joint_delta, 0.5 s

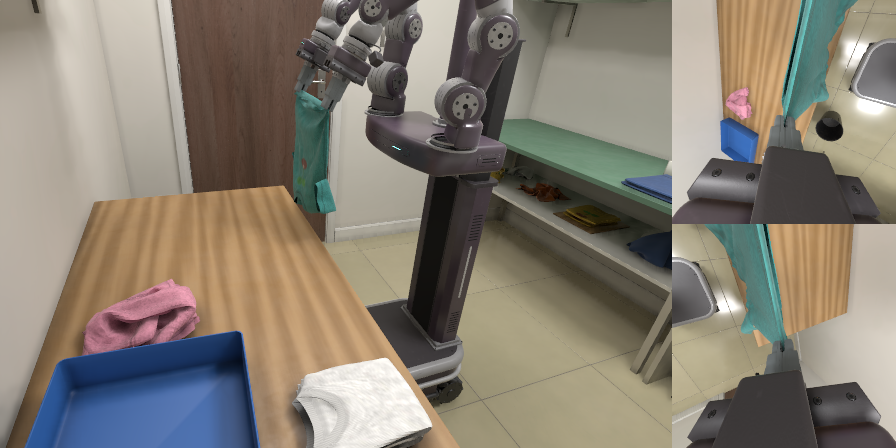R joints -16 -17 14 129 -14 30 -64, 365 -128 1143, 44 0 -90, 90 0 44, 4. L joints -22 -17 17 126 -18 31 -54, 366 102 1143, 45 -1 -90, -90 0 -45, 3. Torso joints 737. Base. Camera 713 1020 1326, -34 -82 -45, -93 36 5

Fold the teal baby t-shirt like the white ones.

R498497500502497501504502 L499498500502498501502502 B476500500
